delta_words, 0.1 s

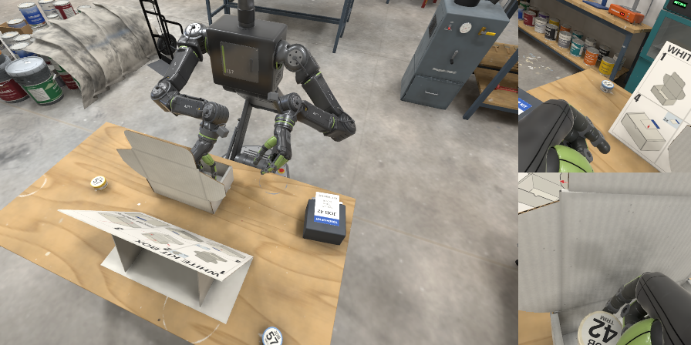R -175 663 489, 21 91 -35, -87 1 -49, 28, tips 16 17 124, 16 75 126, 6 45 62, -10 42 56, -22 42 51. L 10 586 493, -71 57 -42, -51 0 86, 15, tips 15 -26 125, 15 -68 126, 7 -44 74, -10 -40 66, -22 -39 59. Base. Camera 767, 1 78 62, 100 -1 0

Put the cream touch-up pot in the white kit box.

R down 36 tipaway 0 close 15t503529492i503471492m500500500r500500500l500500500 L right 0 close 1t500501500i500500500m500500500r500500500l500500500 B500500500
